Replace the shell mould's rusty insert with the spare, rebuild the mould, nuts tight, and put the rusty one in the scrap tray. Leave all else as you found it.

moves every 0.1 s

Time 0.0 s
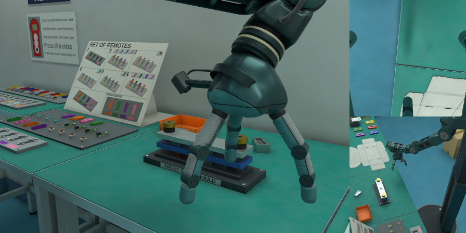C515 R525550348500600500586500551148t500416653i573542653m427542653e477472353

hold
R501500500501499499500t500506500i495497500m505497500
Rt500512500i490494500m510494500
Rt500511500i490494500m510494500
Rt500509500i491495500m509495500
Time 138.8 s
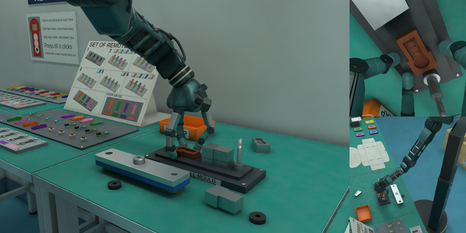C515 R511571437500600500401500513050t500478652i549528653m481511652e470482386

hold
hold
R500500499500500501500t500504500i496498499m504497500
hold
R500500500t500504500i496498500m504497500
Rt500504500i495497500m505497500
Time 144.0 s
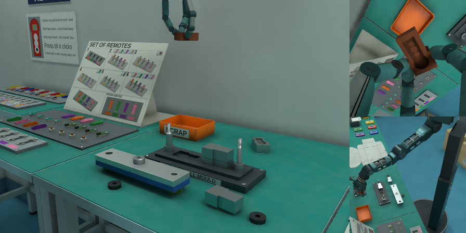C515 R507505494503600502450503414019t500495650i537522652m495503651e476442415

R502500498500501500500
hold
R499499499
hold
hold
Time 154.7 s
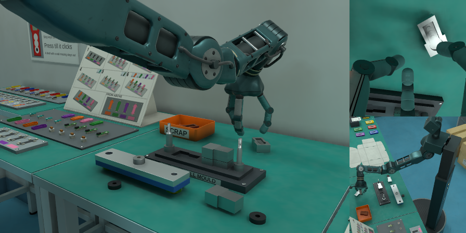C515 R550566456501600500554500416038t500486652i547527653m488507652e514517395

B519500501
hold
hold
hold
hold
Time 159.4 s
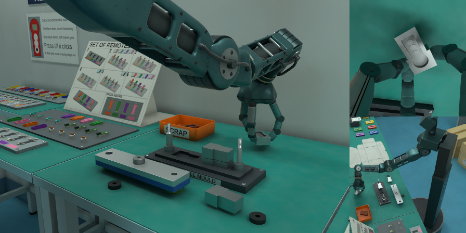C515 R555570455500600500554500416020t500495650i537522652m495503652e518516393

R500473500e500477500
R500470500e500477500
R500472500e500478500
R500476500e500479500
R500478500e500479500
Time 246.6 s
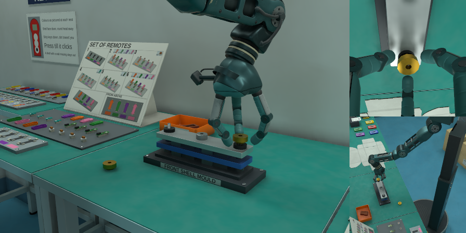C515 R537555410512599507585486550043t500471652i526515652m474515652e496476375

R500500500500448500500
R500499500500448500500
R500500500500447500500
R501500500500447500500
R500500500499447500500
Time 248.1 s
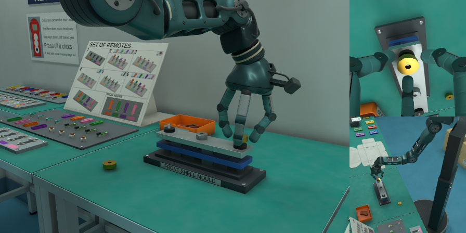C515 R537555410487599496406487470043t500471652i526515652m474515652e478490363

R501500500500480499500
hold
hold
hold
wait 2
R499501499
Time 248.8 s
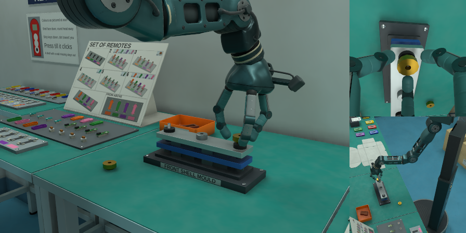C515 R537555410489599494412487454043t500471652i526515652m474515652e478491362

hold
hold
hold
R500500500500501501500t500505500i496498500m504497500
R500500500500502501500
R500500500500503500500t500505500m504497500
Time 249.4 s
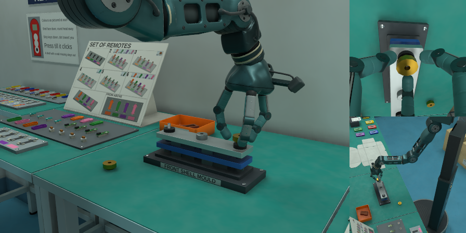C515 R537556410488599494412487455037t500474652i524514652m477513653e478491363

R500500500500503500500t500505500i496498500m505497500
R500500499500503500500i496498500
R500500499500508500500t500500499i496498500
R499500499500526500500t500506497i494496497m507496496
R499500499500545500500t500518492i481489489m521488488
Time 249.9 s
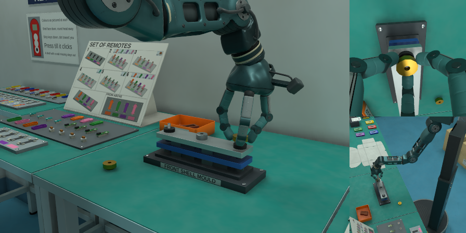C515 R537556410487599497404487474028t500477652i519511652m481511652e478491363

R500500499499554500500t500528485i471483479m531482477
R500499499499556500500t500534480i465480472m538478469
R500499499500556500500t500532480i467481473m537479470
R500499499500557500500t500529483i470482477m534480474
R500499499500557501500i471483478m533481475
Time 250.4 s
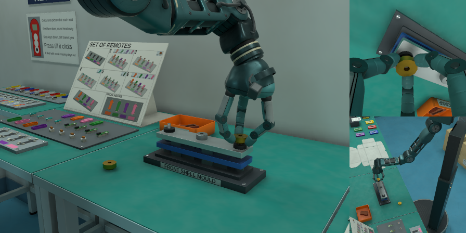C515 R536556410490599508421487560023t500479651i516509650m483510651e482486371

R500499498500556501500i469482476m534480473
R500499498500556501500
R500499498500556501500
R500499498500556501500i470482477
R500499498500556501500
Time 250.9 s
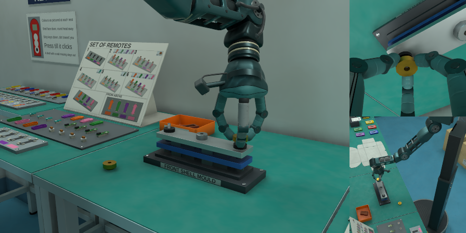C515 R536556410503599512521487597023t500479651i517510650m483510651e492478377

R499499498501557501500
R499499498501557501500
R499499498501557501500
R499499498501557500500
R499499498501557500500i470482477m533480474
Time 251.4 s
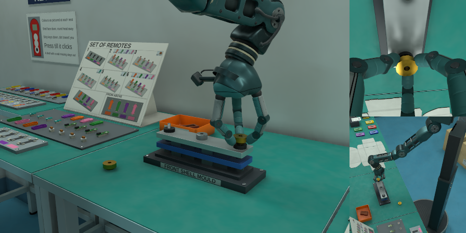C515 R537556410512599505590487541023t500479651i517510650m483510651e496476375

R499499498501556500500
R499499499501556500500
R499499499502557500500
R499499499502557500500i470482477m532480474
R499499499501557499500i470482477m532480474
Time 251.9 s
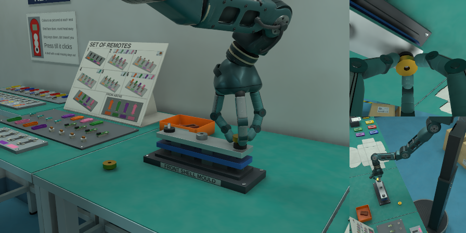C515 R537556410509599491575487436023t500478652i517510650m483510651e492483367

R499499500501557499500i470482477m532480474
R499499500501557499500i470481477m532480474
R499499500501557499500i470481477m533479474
R499499500500557499500i470481477m533479474
R500499500500557499500i470481477m532479474
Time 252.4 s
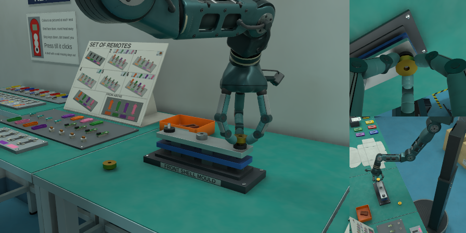C515 R537556410497599486482486403023t500478652i516509650m483510651e482489362

R500499500501553499500i470481477m532479474
R500499501501533499500i471481477m532479473
R500499501501512499500i471481477m532479473
R500499501500502499500i471481477m532479473
Rt500530482i471481477m532479473
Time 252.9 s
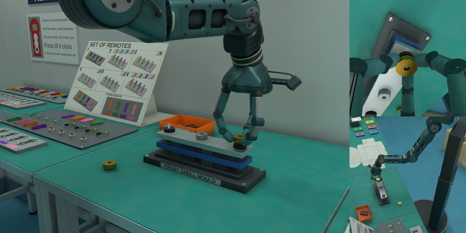C515 R537556410491599491437487423023t500478652i516509650m483510651e479491361

Ri471481477m532479473
Ri471481477m532479473
Ri470480476m533478473
Rt500516492i484489490m518488489
Rt500500501i499500500m501500500
R500499501500498500500t500499500i501500500m499500500
R500499501500496500500t500499500i501501500m499501500
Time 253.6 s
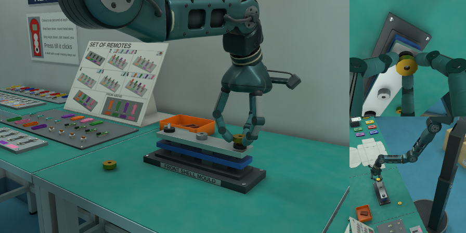C515 R537556410492599490439488422028t500476652i519511651m481511652e479491361

R500500500500484500500t500499499i501500499m499501499
R499500500499466500500t500498499i501501499m499501499
R499500500499453500500t500494500i505503500m494503500
R499500500500448501500t500493500i506504501
R500500500501447500500t500496501m495503501
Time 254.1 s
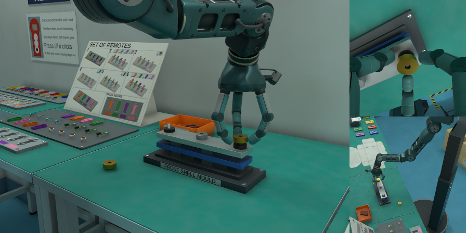C515 R536556410500599487505487401041t500470652i524514651m476514652e483489362

R500500500501447500500t500499501
R500500500500447500500i501501501
R500499500500447500500t500501500
R500500500500448500500
R500500499500448500500
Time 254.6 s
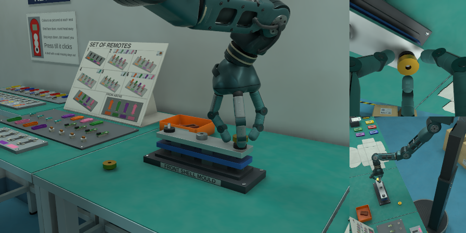C515 R536556410512599493585487449043t500470652i526515652m475515652e491483367

R500500499500448500500
R500499499500447500500
R500499499500447500500
R500500500500448500500
R500500500499448500500
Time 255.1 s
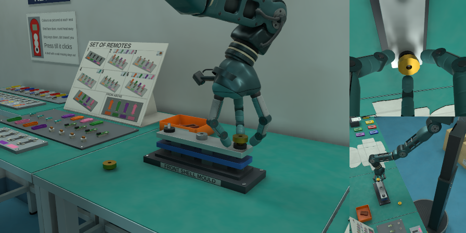C515 R536556410512599506590486541043t500470652i526515652m475515652e496476374

R500500500499447500500
R500499500500447500500
R500500500500448500500
R500500500500448500500
R501500500500448500500
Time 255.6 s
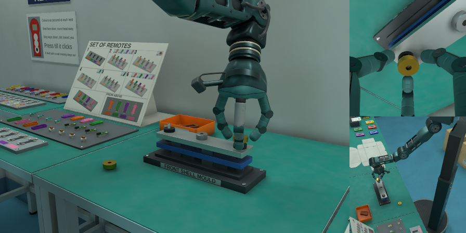C515 R537556410502599513517486598043t500470652i526515652m475515652e492477377

R501500500500447500500
R500500500500447499500
R500500500500448499500
R500500500500448500500
R500500500500448500500
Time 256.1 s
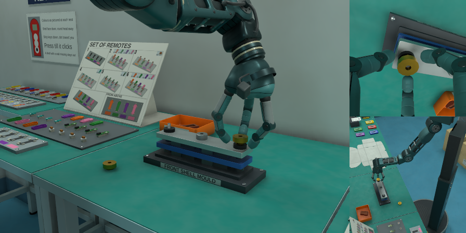C515 R537556410490599509429486569043t500470652i526515652m475515652e484485372

R500501500500448500500
R500500501500448500500
R500500500501447499500
R499500500501447499500
R499500500500448500500
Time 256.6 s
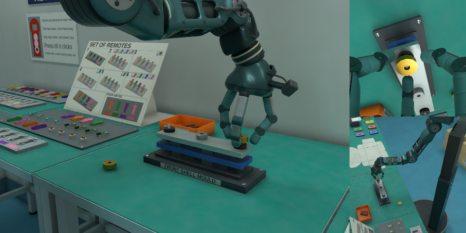C515 R536556410487599497403487479043t500470652i526515652m475515652e478490364

R501500500500459500500
R501500500501480499500
hold
R500500499500500500500
hold
hold
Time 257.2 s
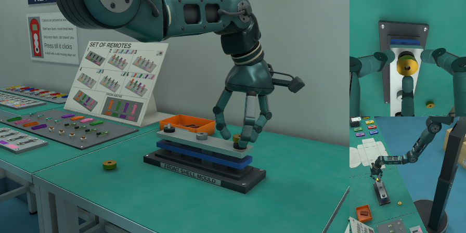C515 R537556410489599494412487454043t500470652i526515652m475515652e478491362

R500500500500501500500t500505500i496498500m504498500
R500500500500502500500
R499500500500503500500t500505500i496497500m504498500
R499500500500503500500t500505500i496497500m504498500
R500500500500504500500t500504500i496497500m504498500
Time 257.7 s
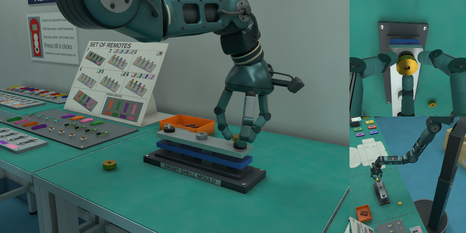C515 R537556410489599495411487457034t500475652i522513652m478513652e478491362

R500500500500508501500t500504498i495497498m505497498
R499501499499526501500t500516492i481489489m519489489
R499501498499545501500t500527484i469482477m531482477
R499500498500554500500t500531481i466480472m535480472
R499499499500556500500t500534478i462478466m539477465
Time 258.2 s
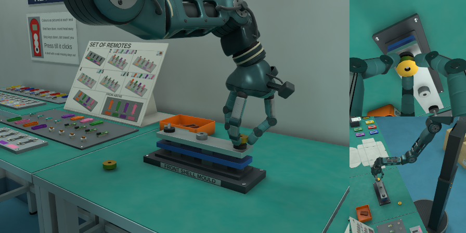C515 R537556410486599502402486513024t500479651i516509650m482510651e479489366

R499499499499556500500t500535476i461477463m541476461
R499498500499556500500m542476460
R499498500499556500500
R500498500500556500500
R500498500500556500500
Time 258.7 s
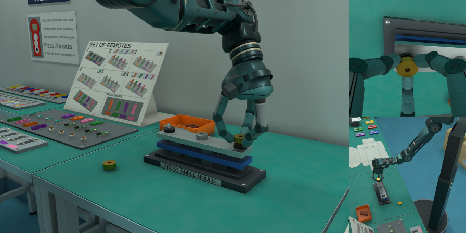C515 R536556410494599512452487587023t500480650i516509650m482511651e486483374

R500498500500556501500
R500498500500557501500
R500498499500556501500
R500498499500556500500
R500498499500556500500
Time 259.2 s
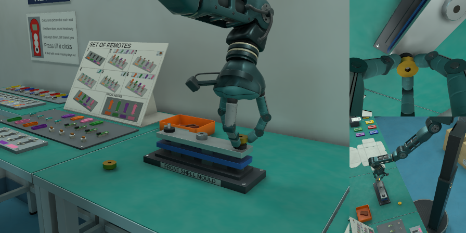C515 R536556410508599510558487580023t500480650i516509650m482511651e494476377

R500498499501556500500
R500498499501557500500
R500498499501557501500
R500498498501557500500
R500498498501556500500
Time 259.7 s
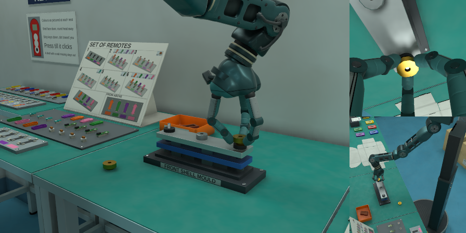C515 R536556411513599499599487501023t500480650i516509650m482510651e495478372

R500498498501557500500
R500498498501557500500
R500498498501557499500
R499498498500557499500t500534477i460478463m542475459
R499498498500557499500
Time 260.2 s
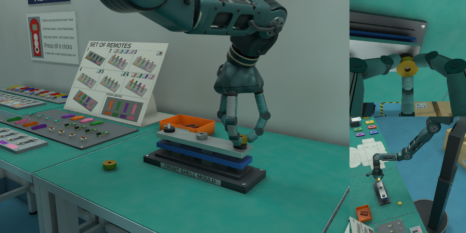C515 R537556410505599487542486410023t500480650i516509650m482510651e488486365

R499498498501556499500i460478463
R499498498501556499500i460479463
R499498498500557499500i460479463
R499498498500553499500i460479463
R499498499500533498500i460479463
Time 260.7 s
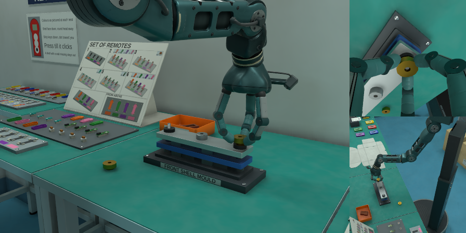C515 R537556410492599488454486413023t500480650i516509650m482510651e480490361

R498498500500513498500i460479463
R498498500i460479463
Ri460479463
Rt500527485i467483475m535479472
Rt500510496i487493494m514492493
Rt500499500i500500501m500500501
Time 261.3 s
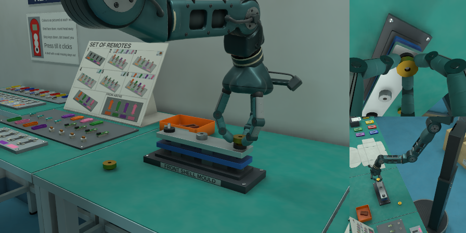C515 R537556410491599490437487424024t500479651i516509651m482511651e479491361

Rt500499500i501500500m499500500
Rt500499499i501500499m499501500
Rt500499499i501500499m498501499
Rt500496500i505503500m495503500
Rt500493501i508504501m494503501
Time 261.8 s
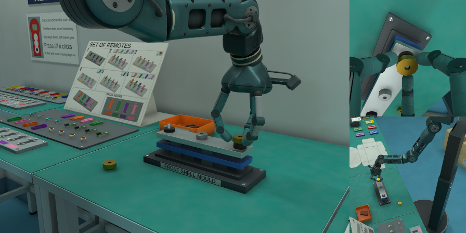C515 R537556410492599490437487424032t500475651i520512651m479512651e479491361

Rt500492501i508505501m495503501
Rt500496501i505503501
hold
Rm499501500
R500498499
R499486500500498500500
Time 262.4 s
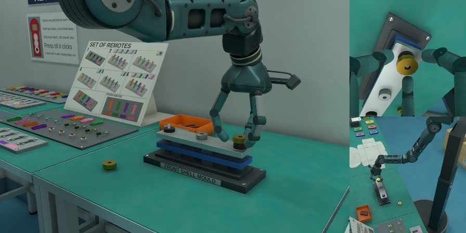C515 R537556410492599490437487423046t500469652i527516652m474515652e479491361

R497475501500494500500
R490480502500480500500
R483492503500467501500
R480499504500460501500
R480501505499459500500
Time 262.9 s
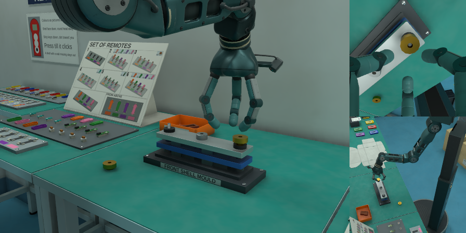C515 R531548411496599488467487407046t500469652i527516652m473515652e477492360

R479503504498459500500
R480503504497460500500
R480503505496459500500
R480503505496459499500
R479503504496459498500
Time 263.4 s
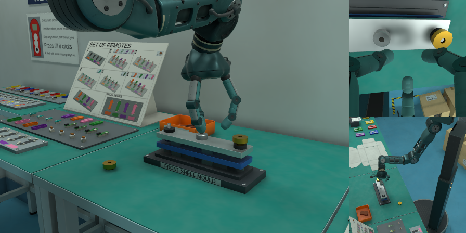C515 R520550414509598483547481414046t500469652i527516652m473515652e475492362

R478504503496460497500
R479504503497460496500
R479504503498459496500
R479504503498459496500
R479504503498460496500
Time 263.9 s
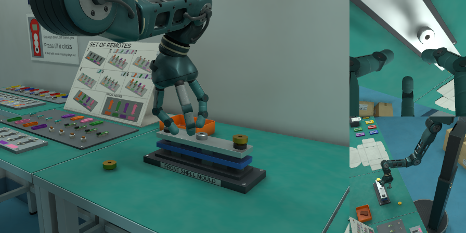C515 R509552416527596492591472471046t500469652i527516652m473515652e469493363

R480505503499460495500
R480506502500460495500
R480507502501459494500
R480507502502459494500
R480508502503459495500
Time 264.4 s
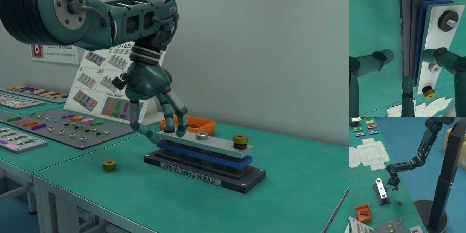C515 R498555418534592516583462540046t500469652i527516652m473515652e461496358

R481508502502459497500
R482508502501459499500
R482508503499459501500
R482508504497459502500
R482508505495459502500
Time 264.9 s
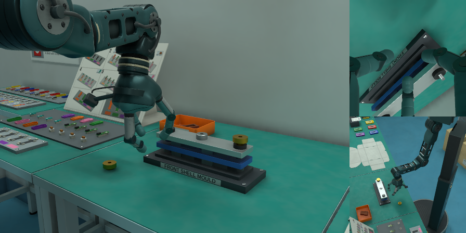C515 R488560420514592536533461586046t500469652i527516652m473515652e457497354

R482507505493459501500
R482507506492459500500
R482508506492459499500
R481507506492459498500
R480507505493460497500
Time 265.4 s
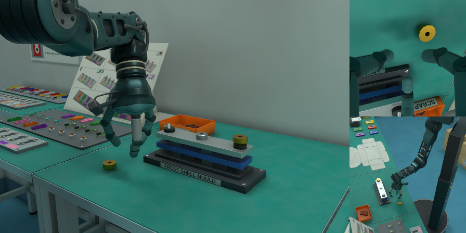C515 R477564423490597524462474589046t500469652i527516652m473515652e457496362

R480508505495460496500
R481508505496460496500
R481507505497461496500
R484506504498467496500
R487505502498476497500
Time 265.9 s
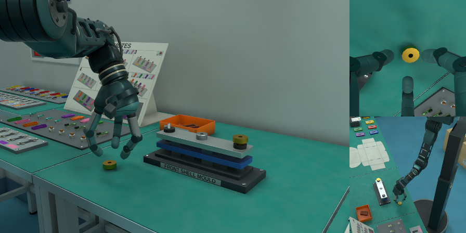C515 R467568425487599507411485544046t500469652i527516652m473515652e453495364

R493502502499487498500
hold
R500500500
hold
R500500500500500500500
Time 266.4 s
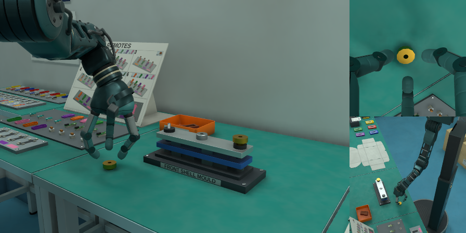C515 R466569425488599504407487534046t500469652i527516652m473515652e452495364

R500502500500497500500
R500504500500493500500
R500505500500490500500
R500506500501489500500
R500511500501492500500
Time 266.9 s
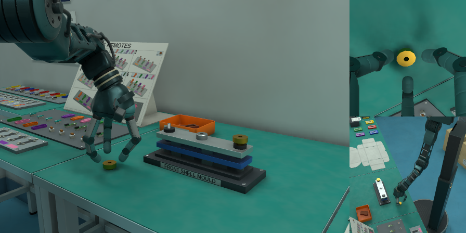C515 R465571425487599503403487521046t500469652i527516652m473515652e452495363

R500515500
R500515501500499500500
R499512501
R499506500
hold
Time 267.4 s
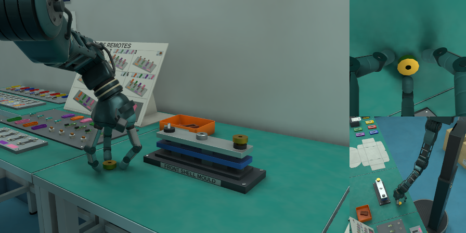C515 R466576426488599503402488518045t500470651i527516652m473515652e452495365

Rt500498501
R499504500t500498502
Rt500499501i498499500m502499500
Rt500505501i493496500m507496500
Rt500504501i496498500m504498500
